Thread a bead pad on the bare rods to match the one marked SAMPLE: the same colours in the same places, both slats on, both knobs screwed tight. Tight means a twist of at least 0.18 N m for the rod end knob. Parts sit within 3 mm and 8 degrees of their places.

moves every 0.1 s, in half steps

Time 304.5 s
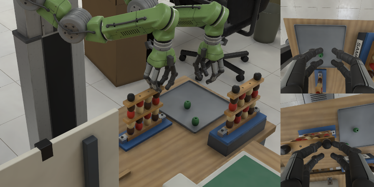C534 R521704569500600500581500559025t519479647i518520646m482516646r482484646e448659588 L567716604500600500568500427021t519519647i518481646m482481647r482519646e505668647

Rm500496500r500504500
Rm500496500r500504500
Rm500496500r500504500
Rm500496500r500504500
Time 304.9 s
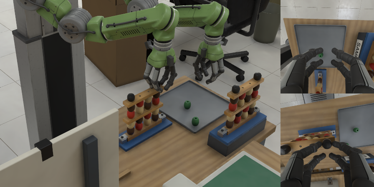C534 R521704569500600500581500559026t519479647i518521646m482511646r482489646e448659588 L567716604500600500568500427021t519519647i518481646m482481647r482519646e505668647

Rm500496500r500504500
Rm500496500r500505500
Rm500496500r500505500
Rt500501500i500499500m500499500r500501500
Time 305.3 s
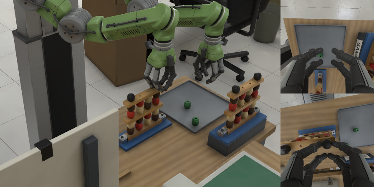C534 R521704569500600500581500559026t519479647i518521646m482507647r482493647e448659588 L567716604500600500568500427021t519519647i518481646m482481647r482519646e505668647

R496498499498508500500t500511496i500485495m500486493r500513493
R494498499498518500500t500521492i500472488m500474484r500526484
R494498499500534500500t500526488i500465481m500467477r500533477
R491498497500552500500m500468478
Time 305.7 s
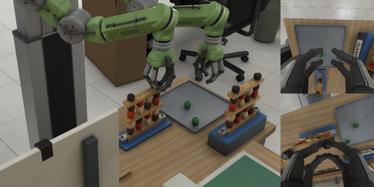C534 R520704568500600500591500543019t518482646i518517645m482505645r482495645e448659588 L567716604500600500568500427021t519519647i518481646m482481647r482519646e505668647

R489498498500560498500i500466482
R487498498500562498500t501525488
R488498500502562500500
R490498500500562500500
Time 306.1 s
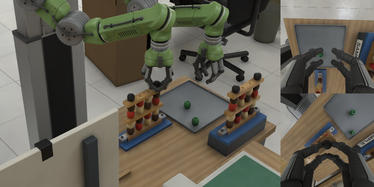C534 R518704568500600500600500499019t516482646i518517645m482505645r482495645e446661588 L567716604500600500568500427021t519519647i518481646m482481647r482519646e505668647

R490498500500562500500
R490498500500560500500
R493498505502538500500
Ri499468483
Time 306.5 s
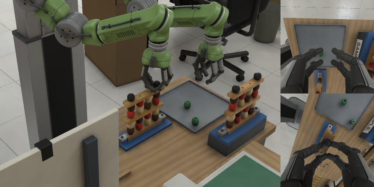C534 R517704567500600500595500467018t516483646i518516645m482505645r482495645e445662588 L567716603500600500568500427021t519519647i518481646m482481647r482519646e505668647

R499498506500504500500i499468483
Ri498468483
R498498502500500500500i498468483 L498494502
Ri498468483
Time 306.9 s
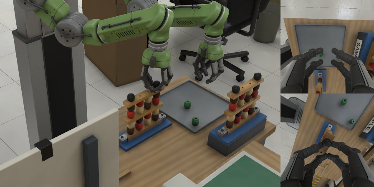C534 R517704567500600500595500468018t516483646i518516645m482505645r482495645e445662588 L567716604500600500568500427021t519519647i518481646m482481647r482519646e505668647

Ri498468483
R499498504i498468483
Rt502521490i498472486m500472483r500528483
Rt501509497i499487496m500487494r500513494
Rt500499500i500500501m500501500r500499500 L498498502
Ri500501500m500502500r500498500
Rt501499500i500501500m500503500r500497500
Rt501499499i500502499
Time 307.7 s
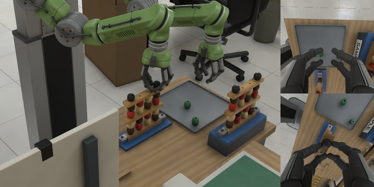C534 R517704567500600500594500467023t516480646i518519646m482508646r482492646e445662588 L567716604500600500568500427021t519519647i518481646m482481647r482519646e505668647

Rt501496500i500504500m500505500r500495500
Rt501494500i500507500m500513500r500488500
Ri500505501m500513501r500486501
Rt501499500i500502500m500510501
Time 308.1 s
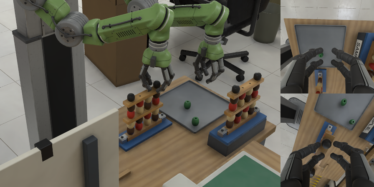C534 R517704568500600500594500467034t517474646i518524646m482518646r482482646e445662588 L567716604500600500568500427021t519519647i518481646m482481647r482519646e505668647

Rt501502500i500499500
Rt501503500i500498500r500498500
hold
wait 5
R498492500
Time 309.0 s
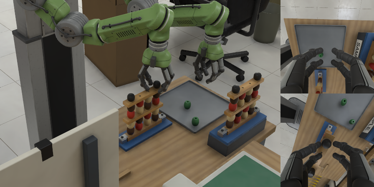C534 R517704567500600500594500467030t518477646i518523646m482523646r482477646e445662588 L567716604500600500568500427021t519519647i518481646m482481647r482519646e505668647

R498490500500502498500
R496492501
hold
hold
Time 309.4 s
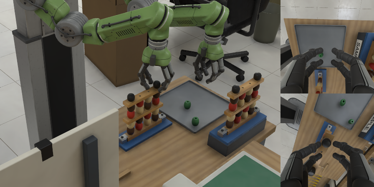C534 R517703567500600500594499466030t518477646i518523646m482523646r482477646e445662588 L567716604500600500568500427021t519519647i518481646m482481647r482519646e505668647

hold
R498498502t500494500i500506500m500507500r500494500
R499494504t500490500i500510500m500510500r500490500
R499486504m500509500
R494474501
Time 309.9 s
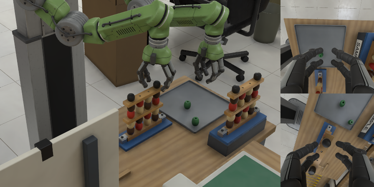C534 R517701568500600500594499466048t518468646i518532646m482532647r482468647e446662588 L567716604500600500568500427021t519519647i518481646m482481647r482519646e505668647

R482460491500494500500
R468452479500486500500e484468493
R447466466500476502500e464466492
R430484457500468502500e450476494
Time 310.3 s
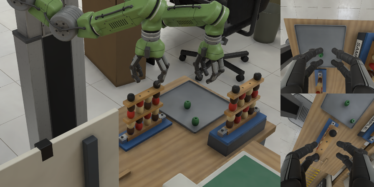C534 R509693563500600500598500479050t518467646i518533646m482533647r482467646e441656588 L567716604500600500568500427021t519519647i518481646m482481647r482519646e505668647

R427496454500464500500e446482495
R434500457500464500500e453486498
R436502458500464502500
R438500460498464502500
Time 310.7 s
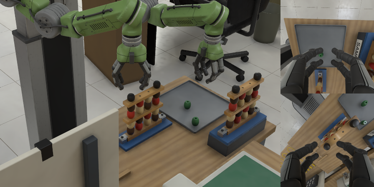C534 R495693553501600500600499506050t518467646i518533646m482533647r482467646e430654587 L567716604500600500568500427021t519519647i518481646m482481647r482519646e505668647

R439500462498464502500
R439500462500466502500
R436500460500466502500
R434500459498464500500
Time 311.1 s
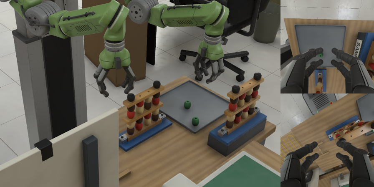C534 R482693545500600500595499532050t518467646i518533646m482533647r482467646e422653588 L567716604500600500568500427021t519519647i518481646m482481647r482519646e505668647

R432500457498466500500
R436500460498472502500
R452500470500480502500
R468500481500488502500
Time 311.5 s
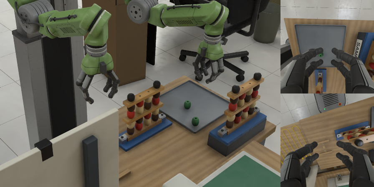C534 R470693537501600501587499549050t518467646i518533646m482533647r482467646e417652588 L567716604500600500568500427021t519519647i518481646m482481647r482519646e505668647

hold
R496500499498498500500
R498498502
hold
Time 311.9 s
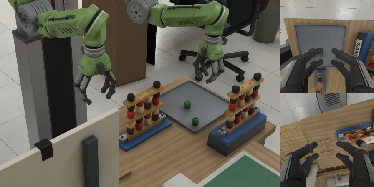C534 R469693537500600500586500551050t518467646i518533646m482533647r482467646e416651589 L567716604500600500568500427021t519519647i518481646m482481647r482519646e505668647

hold
R498500500
hold
hold
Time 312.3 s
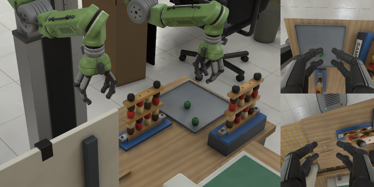C534 R469693536500600500586500550050t518467646i518533646m482533647r482467646e416651589 L567716604500600500568500427021t519519647i518481646m482481647r482519646e505668647

hold
hold
hold
hold
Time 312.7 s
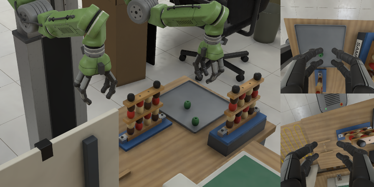C534 R469693536500600500586500550050t518467646i518533646m482533647r482467646e416651589 L567716604500600500568500427021t519519647i518481646m482481647r482519646e505668647

done
